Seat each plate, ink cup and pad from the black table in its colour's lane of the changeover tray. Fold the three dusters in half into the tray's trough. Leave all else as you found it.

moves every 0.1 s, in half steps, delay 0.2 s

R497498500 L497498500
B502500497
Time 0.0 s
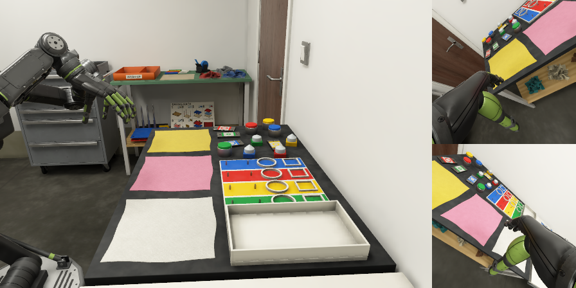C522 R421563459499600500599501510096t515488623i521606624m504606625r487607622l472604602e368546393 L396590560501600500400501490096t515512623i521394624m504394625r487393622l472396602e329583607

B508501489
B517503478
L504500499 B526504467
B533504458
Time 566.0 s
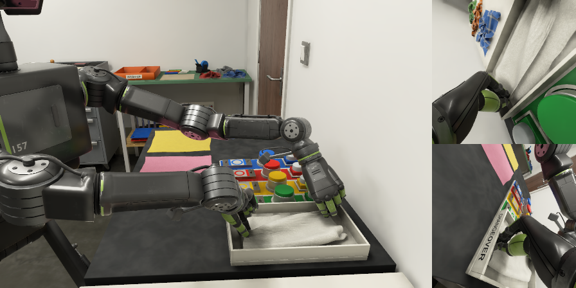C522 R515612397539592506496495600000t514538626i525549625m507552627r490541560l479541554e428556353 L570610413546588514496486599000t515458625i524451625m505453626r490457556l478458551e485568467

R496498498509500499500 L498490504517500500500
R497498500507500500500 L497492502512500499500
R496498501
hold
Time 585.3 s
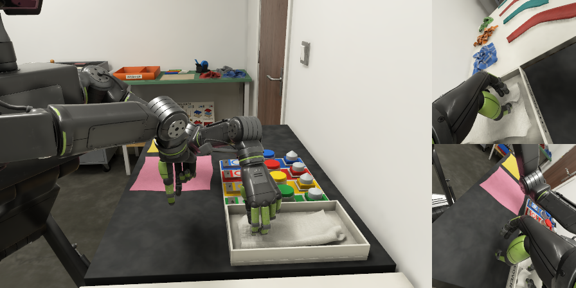C522 R474591403500599485502515599032t515523624i524570625m506570625r490541566l478539560e421529337 L522607396503600500475501597018t516469623i523437624m506436624r490460564l479461558e476585477

Lt499503501i500498500m500499501r500500501l500500501
hold
Li500496501r500500502l500500502
Lr500500501l500500501
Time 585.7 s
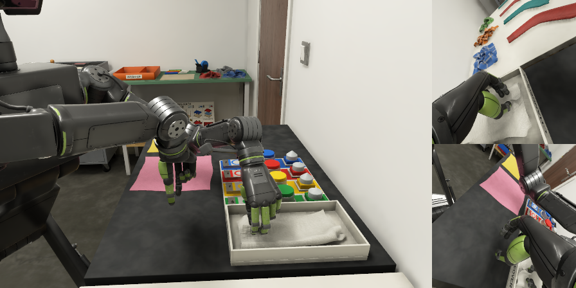C522 R474591403500599485502515599032t515523624i524570625m506570625r490541566l478539560e421529337 L521607396503600500475501597021t515470624i524435625m506435625r490460565l479461559e476586477

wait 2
L497500500
L497504500
L497506500
L497506500
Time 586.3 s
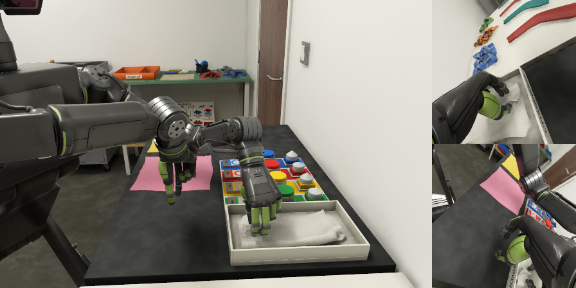C522 R474591403500599485502515599032t515523624i524570625m506570625r490541566l478539560e421529337 L521607396503600500475501597024t515473624i523434626m506434625r490460566l478461560e476586477

L498506501
L498506501
L497506500
L497506500
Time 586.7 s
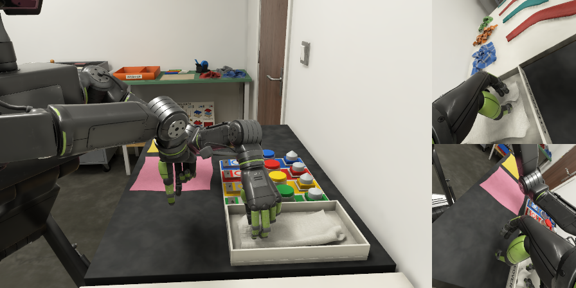C522 R474591403500599485502515599032t515523624i524570625m506570625r490541566l478539560e421529337 L522609396503600500475501597024t515473624i523434626m506434625r490460566l478461560e475586477

L497506500
L497506500
L497506500
L497506500
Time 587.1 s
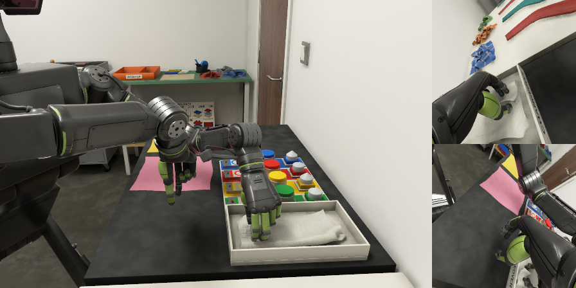C522 R474591403500599485502515599032t515523624i524570625m506570625r490541566l478539560e421529337 L522611396503600500475501597024t515473624i523434626m506434625r490460566l478461560e475587478

L496504501
L497498500
Li501499500
L497498500
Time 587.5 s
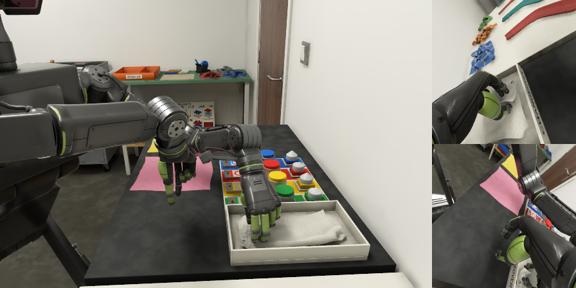C522 R474591403500599485502515599032t515523624i524570625m506570625r490541566l478539560e421530337 L522612396504600500475501597024t515473624i523434626m506434625r490460566l478461560e475587478

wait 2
Li500499500
hold
L497500500
L497502500
hold
L497502500t501500500
L497504500i499499500
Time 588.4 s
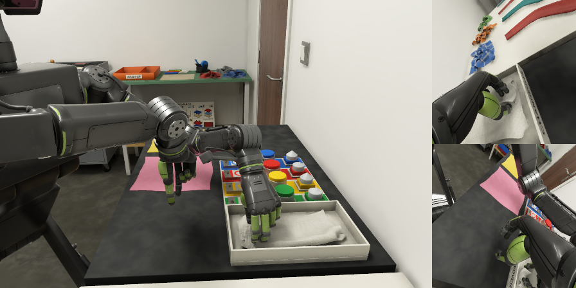C522 R474591403500599485502515599032t515523624i524570625m506570625r490541566l478539560e421529337 L522612396504600500475501597024t515473624i524434625m506434625r490460566l478461560e474587478

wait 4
Li501499501
Lt501500501
L498504501499500498500
hold
L496504501
hold
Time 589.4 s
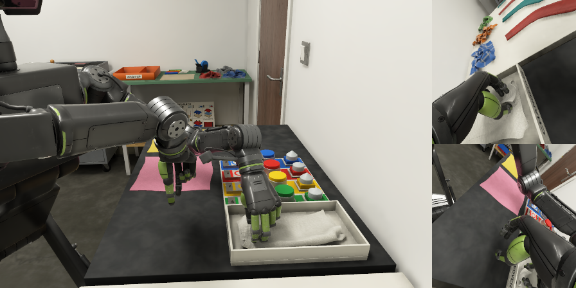C522 R474591403500599485502515599032t515523624i524570625m506570625r490541566l478539560e421530337 L522612396504600499475502597024t515472625i524434626m506434625r490460566l478461560e474588478

hold
Lt500505500
Lt499508500
Lt499508500
Lt499509500
Lt499509500
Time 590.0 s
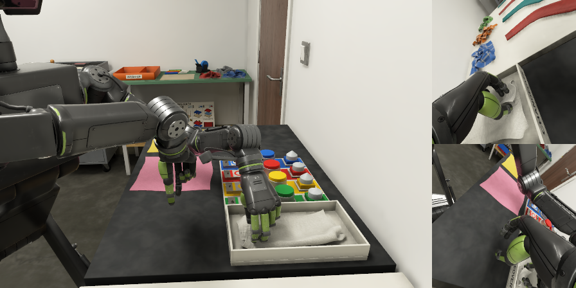C522 R474591403500599485502515599032t515523624i524570625m506570625r490541566l478539560e421530337 L522612396504600499475502597027t515476625i524434626m506434625r490460566l478461560e474588478

Lt499509500
Lt499509500
Lt500508500
hold
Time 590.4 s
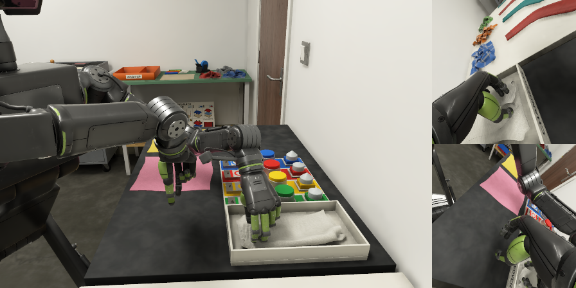C522 R474591403500599485502515599032t515523624i524570625m506570625r490541566l478539560e421530337 L522612396504600499475502597035t513484625i524434626m506434625r490460566l478461560e474588478

hold
Lt500502500
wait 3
L496504501500500500500
hold
hold
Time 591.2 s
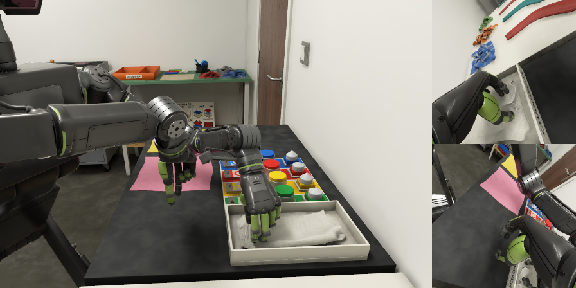C522 R474591403500599485502515599032t515523624i524570625m506570625r490541566l478539560e421530337 L522612396504600499475502597041t513489625i524434626m506434625r490460566l478461560e474588478

hold
Lt499505500
Lt499501501
Lt499501501
Lt499502501
Lt499504500
Lt499506500
L498506501t499506500
hold
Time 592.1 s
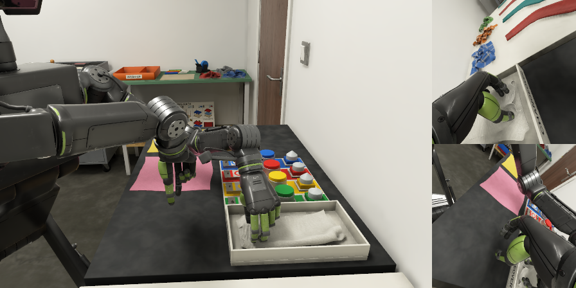C522 R474591403500599485502515599032t515523624i524570625m506570625r490541566l478539560e421530337 L521612396504600499475502597043t512492626i524434626m506434625r490460566l478461560e474588478

Lt499506500
Lt499507500
Lt499508499
Lt499509499
Lt499510498
hold
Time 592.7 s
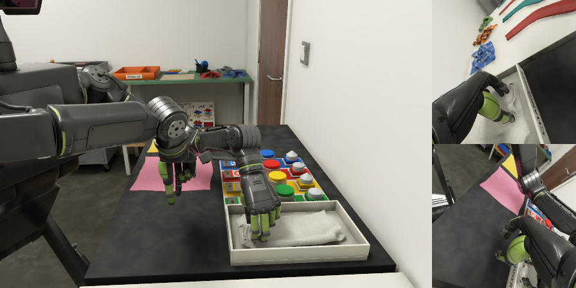C522 R474591403500599485502515599032t515523624i524570625m506570625r490541566l478539560e421530337 L522612396504600499475502597048t510497626i524434626m506434625r490460566l478461560e474588478

Lt500508498
hold
L497498500
L497492500
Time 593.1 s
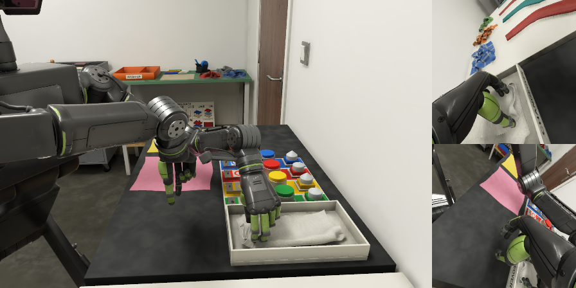C522 R474591403500599485502515599032t515523624i524570625m506570625r490541566l478539560e422530337 L522612396504600498475503597057t509505624i524434626m506434625r490460566l478461560e474588478

L497484500
L497474500
L497468500
L497476500
